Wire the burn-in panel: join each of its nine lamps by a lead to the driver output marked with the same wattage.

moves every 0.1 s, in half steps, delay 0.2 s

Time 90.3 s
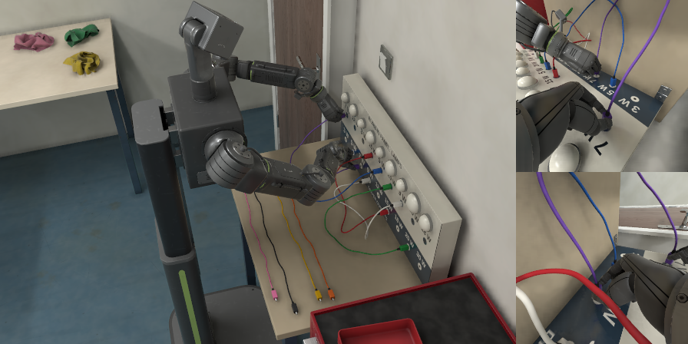C542 R568848637573569506475517595002t514529604i513549605m506538553r492536547l482535543e524784546 L558818675563563546478458588002t514470604i513450605m505462553r492464547l482465543e456768687

R518500499 L514498504
R521500497 L517498507
R523502497 L521500509
R525502496t500528486i506470483 L521500509
R527502496 L519500509
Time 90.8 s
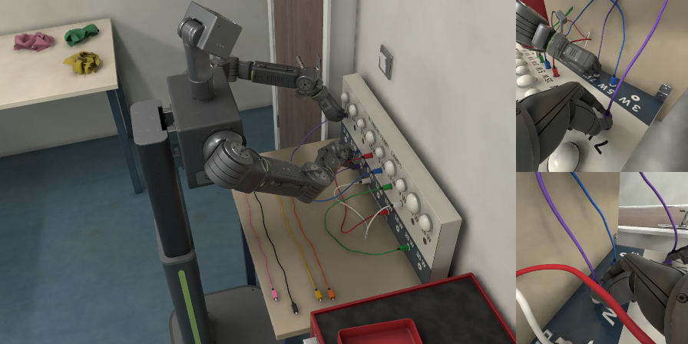C542 R569847637572569507475517595002t516530604i514549605m506538553r492536547l482535543e524783548 L560818675563563546478458588001t515470604i513450605m505462553r492464547l482465543e458769686

R527504496 L519500509
hold
hold
Lt501472486
hold
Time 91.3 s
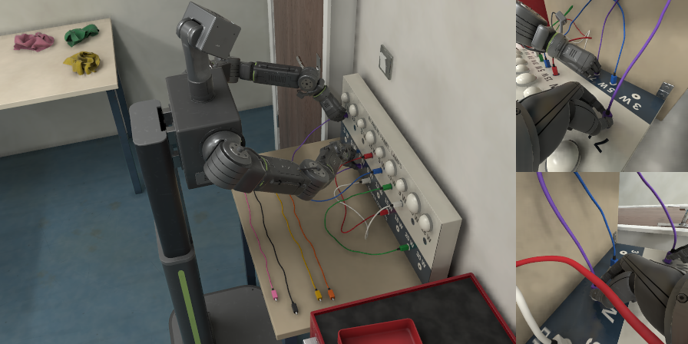C542 R571847637572569507475517595001t517530604i514549605m506538553r492536547l482535543e524782549 L561818676563563545479458588001t516470604i513450605m505462553r492464547l482465543e459770685

R519504495
hold
hold
L517500507
L518500505
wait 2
Lt500472485i507531482
L519500507
hold
Lt501471485i506531483
Rt500528486 L517500507
R517504496t499522491i504477489 L516500504t500477490i504524489
R505500497t499508497i501492497 L504500501t500492497i501509497
R492498497t500499500i500501500 L493498495t499501500i499500500
R492496499i500501500 L491498493t499501500i499499500
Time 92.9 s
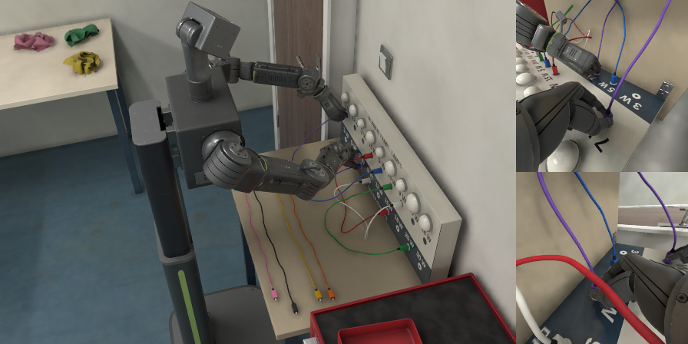C542 R571847637572569507475517595002t518529604i514550605m506538553r492536547l482535543e524781550 L561818675563563546478458588001t516470604i514450606m505462553r492464547l482465543e460770685

R490496499t500498500i500501500 L491496493t499501500i499498500
R484488498t500498500i500501500 L485490490t500501500i500498500
R475480494t499495500i500505500m500500501r500499501l500500501 L478482485t500504500i500495500m500500501r500501501l500501501
R464468495t496494500i499505500m500501503l500500502 L469472477t498506500i500495500m500500502r500502503
R461462492m500500505r500498505l500498504 L466464473m500501506r500501505l500502504
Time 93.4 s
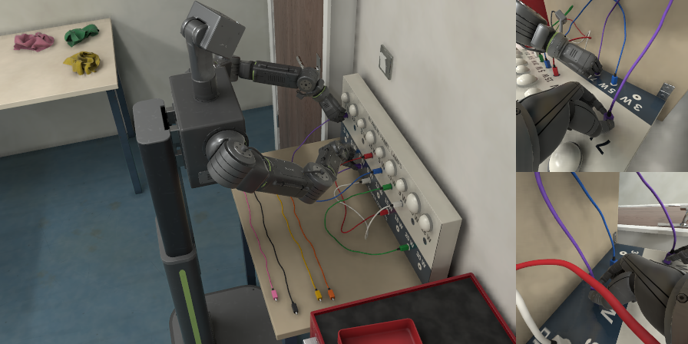C542 R570846637573569506476517595007t518526604i514553606m506538553r492536547l482535543e524783547 L560818675563563546478458588007t515474604i513447606m505462553r492464547l482465543e457769686

R462462495m500500505r500499503l500499502 L467466475t498502500m500500505l500501503
R468468495t498500501l501499504 L473472480m500501504r500500502l501501505
R480480497r500499503l501499503 L482482487m500500502r500500502
Rm499500502 Lt499500500m500500502l501500503
Lm500500502r500500502
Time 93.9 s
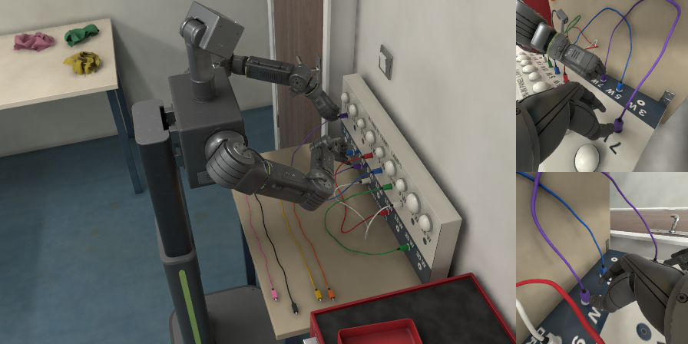C542 R562839637573568506476517595015t513521605i513557606m506538559r492534551l482533548e526784541 L553812670563563546478458588014t513479604i513442606m505463559r492466552l482467548e452765689

Rr500500502l500500501 Lm500500502l500500501
Rm500500501 Lm500500502r500500502
R495498495t500501500i500499500 L497498495500498500500t500499500i500502500
R483490493500504500500 L491496495500494498500t500495499i500506499
R465482491502510500500m500499501 L483496493498490498500t500498500i500501500
R439466485502520498500e492514489 L471498490497482495500
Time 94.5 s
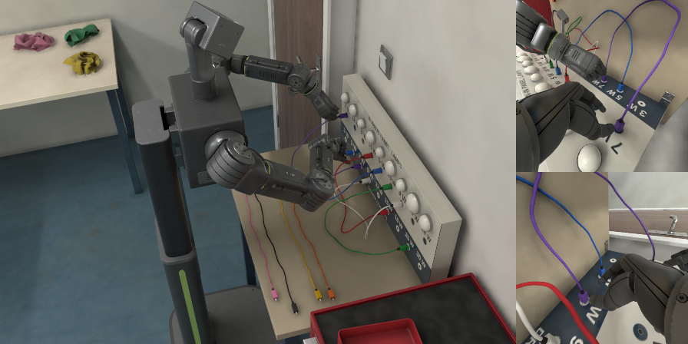C542 R561839636573568506476517595013t513522605i513557606m505538561r492533555l482533550e526784541 L553811670562563546477458588013t513479604i513443606m505463562r492466555l482467550e452764689

R418454478503528496500e486520488 L464500485495476493500
R402446466505536497500m500500501e477526489 L456504482495470491500
R399446447507542497500e468538481 L454506479495468491500
R419462416514538500500 L456510480495466491500
R446482385520532501500 L459516478495466491500
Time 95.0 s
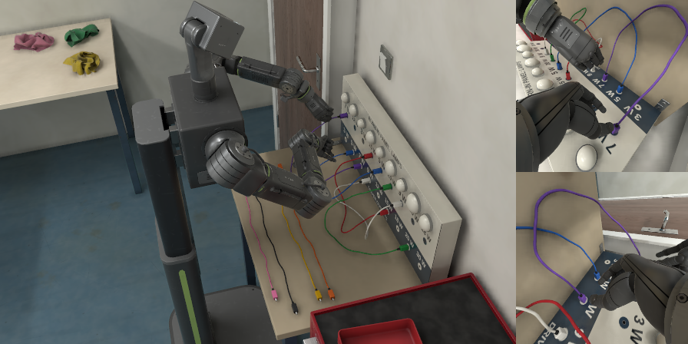C542 R547831632573568495493515599012t513522605i513557606m505537562r492533555l482533550e524788538 L546811668557562554462461584011t513477604i513444606m505463562r492466555l482467550e447763690

R473500365524526501500 L461520478495466491500
R488512357524524499500 L461524476495466489500
R495516354522524501500e476514361 L459528476495464489500
R497518356518524501500e473504365 L457530478495464489500
R497518356516526502500e468494370 L456530480495464491500
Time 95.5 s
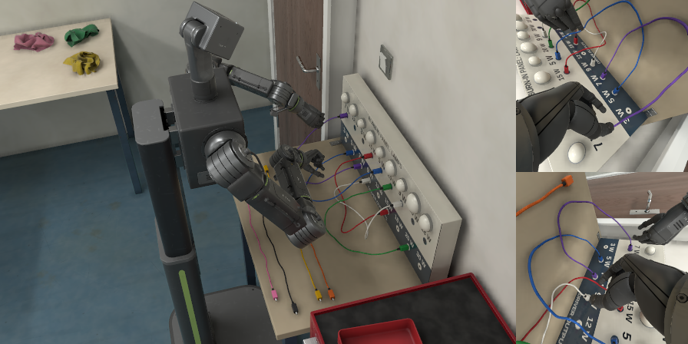C542 R538829607571570490514500599012t513522605i513557606m505537562r492533555l482533550e518797518 L537816664546560565440468573011t513477604i513444606m505463562r492466555l482467550e441767687

R496520358514528502500e461490375 L458530480493464491500
R499520356514530504500e457482379 L459530478493464491500
R499520356512532504500e456472385 L459530478495464489500
R499520356509532505500e457464391 L459532478495464489500
R496518358509532505500e458456397 L459532478495464491500
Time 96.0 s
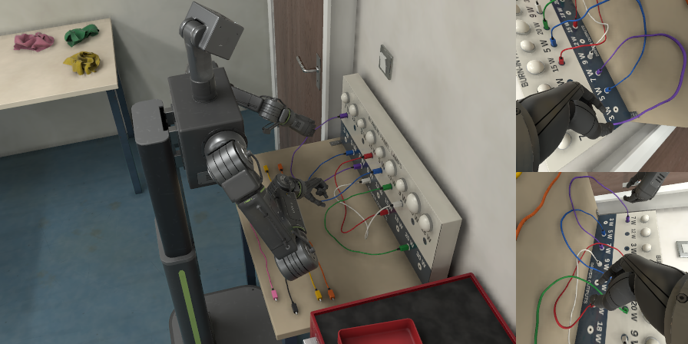C542 R538833577567573485533489594012t513522605i513557606m505537562r492533555l482533550e512796490 L528822660533561572421476556011t513477604i513444606m505463562r492466555l482467550e434778681

R498518360507534507500e461450403 L459532478495466491500
R498518360507534509500e463442410 L461530478495466491500
R500518361505536511500e467438418 L461532478495466489500
R499518365503536510500e472436429 L458532480494466489500e465544434
R499514381497540510500 L456532480492466487500e453542422
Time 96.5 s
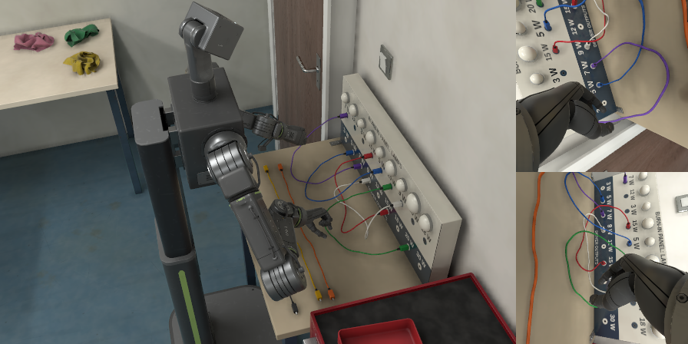C542 R538837547557578475556485582012t513522605i513557606m505537562r492533555l482533550e503786467 L519829655518562576407484534011t513477604i513444606m505463562r492466555l482467550e428788670

R498512401491542509500e476478472 L456532480492468487500e444538411
R500512419487546506500e467504491 L458536482490468484500e443532405
R500514433483544504500e437534503 L462538484490470484500e452524414
R502518446482544501500e390570522 L466540487490470482500
R501522454480544499500e352592547 L469542488490470484500
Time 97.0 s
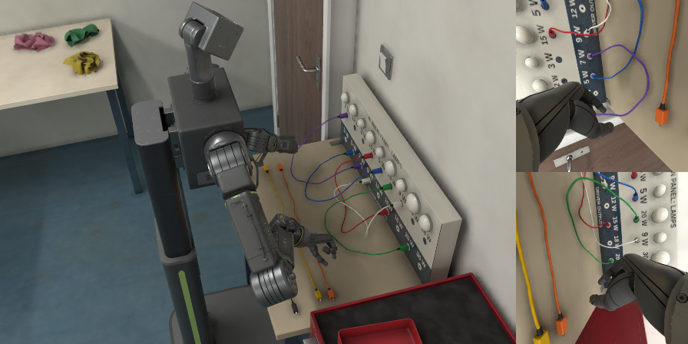C542 R538840523542580457578492562012t513522605i513557606m505537562r492533555l482533550e497778457 L510837651505566575401495511011t513477604i513444606m505463562r492466555l482467550e418797653

R501528454478546499500e344598574 L475542490490472486500
R498532455478546499500e362586591 L481540493490474488500
R497536465482538499500e396568590 L487536494491478491500
R497538479488530500500e430550577 L494528497493482493500
R497528490e462530551 L498516498
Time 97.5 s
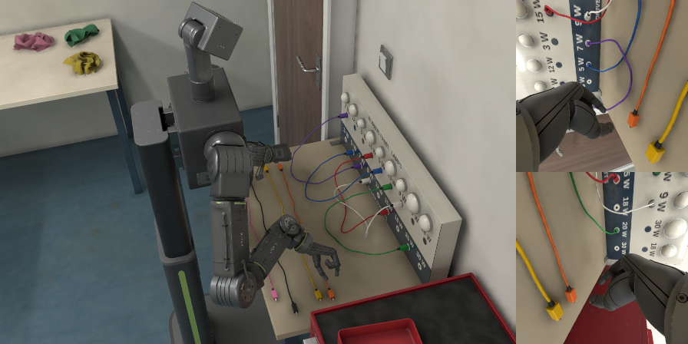C542 R538845512525573436594498534012t513522605i513557606m505537562r492533555l482533550e471794466 L504846648497571570401506490011t513477604i513444606m505463562r492466555l482467550e413800640

R498516498496508499500e482514526
hold
hold
L500500500
hold
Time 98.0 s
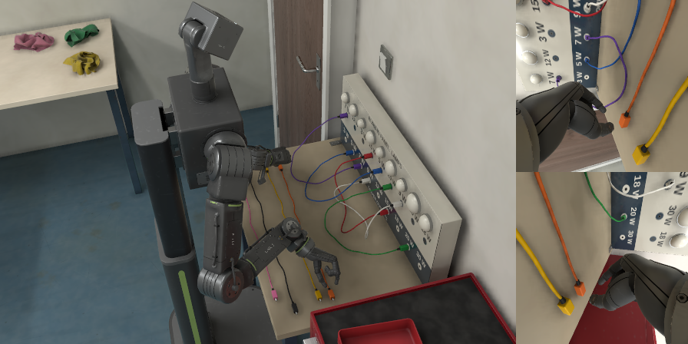C542 R537849510518570431597499525012t513522605i513557606m505537562r492533555l482533550e462800476 L504849648495573568402508484011t513477604i513444606m505463562r492466555l482467550e413802636

hold
R500500502 L500500502
R502500502 L501502504
hold
L500500502
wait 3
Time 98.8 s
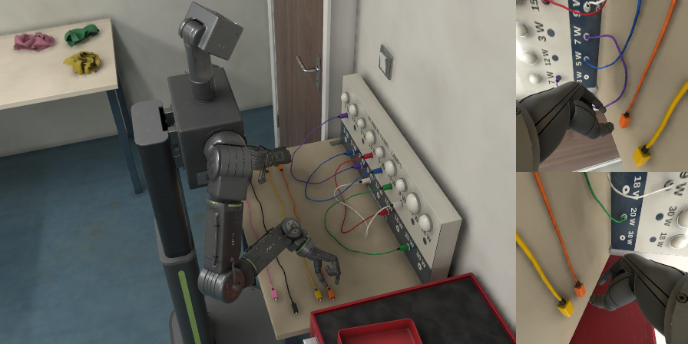C542 R538849510518570431597499525012t513522605i513557606m505537562r492533555l482533550e463801476 L504849649495573568402508484011t513477604i513444606m505463562r492466555l482467550e413802636

R498510498500502500500t500502500i500498500 L498508502501496504500t500498499i500504499
R497518493e486504512 L497514504505494509500t501493499i501508498m500500499r500500499l500500499
R497526492e481508518 L497522506506492513500t500499500i500503500m500500501r499500500l500501500
R497528492500502500500e479508521 L497524506506490515500t500495499i500505499m500500499r500500499l500500499e518516470
R499528496e485508522 L497528506t500503501i499496501m500500501r500500501l500500501e513514466
R498526498e485508522 L498530502501496506500e507510465
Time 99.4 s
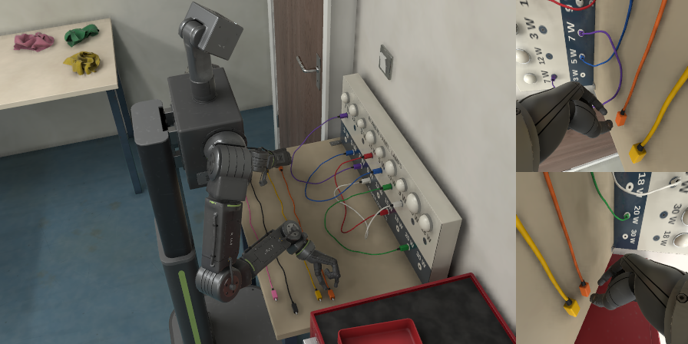C542 R537852509517570430597500524009t513524605i513555606m505537562r492533555l482533550e461801478 L503851649489571570402503481005t513474604i514449605m505463562r492466555l482468550e415803635

R500524500e487508522 L500530502
R500520500e487508520 L500526500
R500514500 L502516500
L500508500
hold
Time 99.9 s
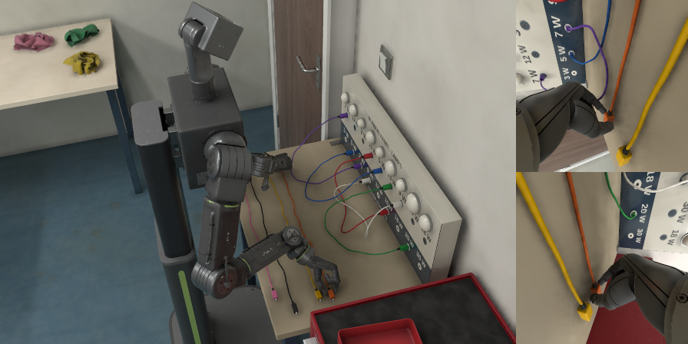C542 R537858509517570430597499523009t513524605i513555606m505537562r492533555l482533550e457803482 L503858650484569570402499478009t513476605i513446605m505463563r492466556l482467551e417805629

R500500500t500504500i500496500 Lt499496500i500503500
Rt500506500i500494500 Lt500494500i501505500
Rt500507500i500494500 Lt500494500i501506500
Ri500495500 Lt500497500i500503500
Rt501507498i501493498m500500499 Lt500494498i500506498m500500499r500500499l500500499
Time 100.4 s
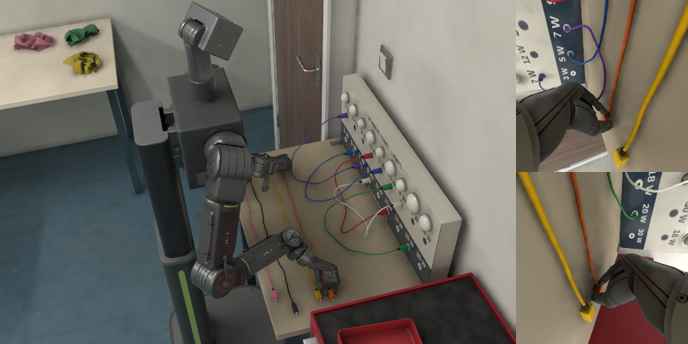C542 R537858509517570430597499523005t512527605i513552606m505537563r492533555l482533550e457803483 L503858650484569570402500478004t513473605i513448606m505463563r492466556l482467551e417805629

Rt501511496i502489496m500500497r500501498l500500498 Lt501489496i502511496m500500497r500500497l501500498
R500498500t501509496i501491496r500500497l501500498 L500498500t502485494i503514494
R499486506t501507497i501493497m500500497e488502512 L501486496i502513495m500500497r500500497l501500498
R498474512500498502500i501494498m500500497r500500498l501500498e476504523 L503476490502502500500i502514495m500500497l501500498
R498466516498490502500r500500498e468502524 L504468486502510502500r500500498l500500498
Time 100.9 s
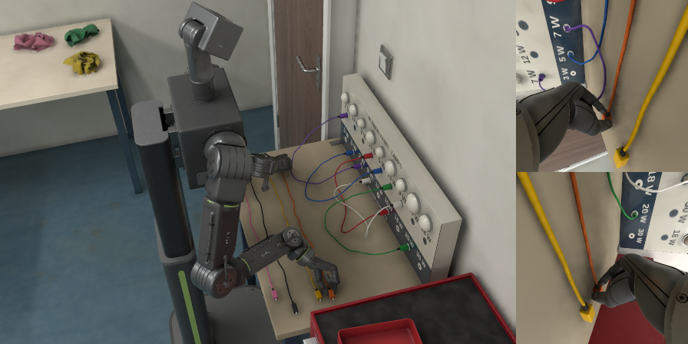C542 R538858509517570430597499523003t512528605i513550606m505537560r492534553l482533548e457803483 L503858650484569570402500478002t513471604i514450605m505463560r492466553l483467549e417805629

R498466516493480503500m500500497l500500498e470496512 L504468484503518505500m500500497r500500498l500500498
R497466518492472503500e481490493 L505466482505528507500
R497468520491468505500 L507466481505532509500t501486496m500500498r500500498l500500498
R499472518491470505500i501493498r500501499l500501499 L507472483505530509500m500500498r500500498
R500478514493476505500 L506478487503522507500
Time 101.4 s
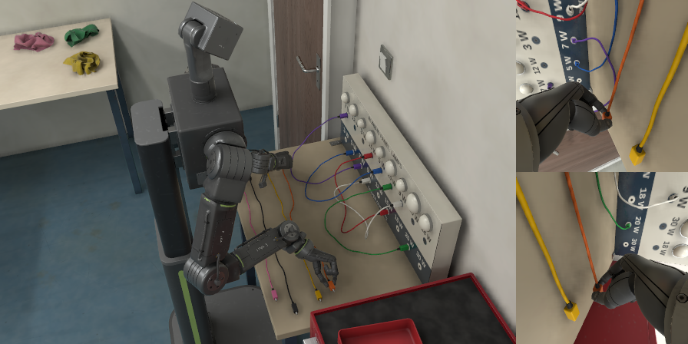C542 R537851512524568430594502534003t512528604i513551606m505537556r492533551l482533546e452803486 L504851647490567573401497489002t513471604i514450606m506463556r492466550l483467546e416804631

Lt502486495m500500498r500499498l500499499
L502492498502506500500
R500498500500498500500
hold
Lt503486495m500499499r499499499l500499499
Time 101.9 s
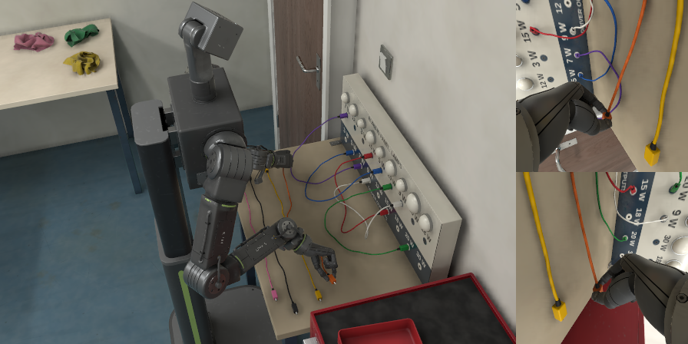C542 R538848515531566432589506546003t512528604i513551606m505537556r492534550l482534545e452801481 L506848645497566575400494502002t512471604i514450606m506463553r492465548l482466544e414802636

R498500500
hold
hold
R504492517498496500500t501511497i502489496r499501499 L498492498500504502500t504480492i503521491m500500501r500499500
R509484534498490502500t501513496i502487495m500500498l500501499 L499480496501510504500t504475489i504526487
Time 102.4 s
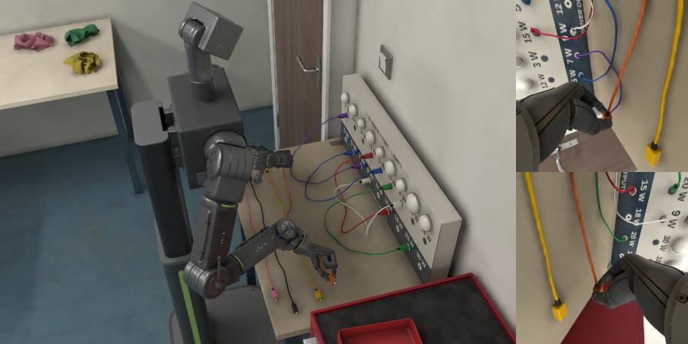C542 R538848515531566432588506546003t512528604i513551606m505537556r492534550l482534545e452801481 L506848645498566576400494502002t513471604i514450606m506462552r491465547l482465543e414802636

R517472561495484503500r500501498 L499466494501518506500t504474488
R522462582493478503500t502513496l500501498 L499452494503524507500
R528452603493472505500i502488496m500501499e527532563 L501444494505528507500i505526487
R530446613491466505500e523534580 L505438495505532509500
R533444620493462503500e529532581 L513440496507534509500
